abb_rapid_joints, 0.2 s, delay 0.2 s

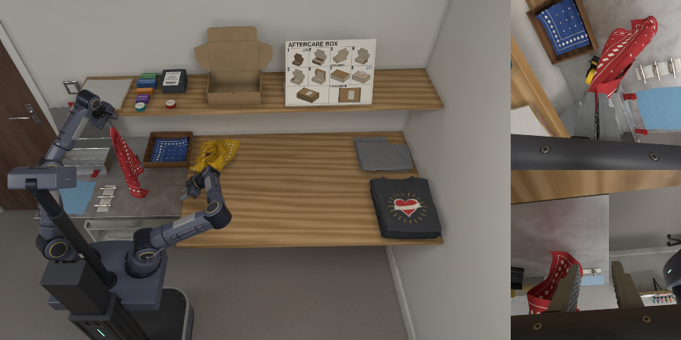R joints 77 48 70 98 -21 69 -94, 413 -287 949, 1 71 -70, -100 1 -1, 34. L joints -39 43 13 27 -40 106 95, 528 -3 1322, 37 0 -93, -84 43 -33, 2. Torso joints 518. Base. Camera -740 -713 2449, 66 3 -75, 1 -100 -3
T_ROB_R: MoveAbsJ [76.8,48.3,70.4,97.9,-21.4,69.1,-93.5], vmax, fine, tool0;
T_ROB_R: g_MoveTo 34.4;
T_ROB_L: MoveAbsJ [-38.7,42.5,13.4,26.5,-40.3,106.5,95.3], vmax, fine, tool0;
T_ROB_L: g_MoveTo 1.9;
Set_torso [518.0];
Set_base [0.0,0.0,0.0];

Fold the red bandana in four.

T_ROB_R: MoveAbsJ [76.9,48.3,70.4,98.0,-21.4,69.1,-93.6], vmax, fine, tool0;
T_ROB_L: MoveAbsJ [-38.7,42.7,13.4,26.2,-40.4,106.6,95.2], vmax, fine, tool0;
T_ROB_L: g_MoveTo 0.3;
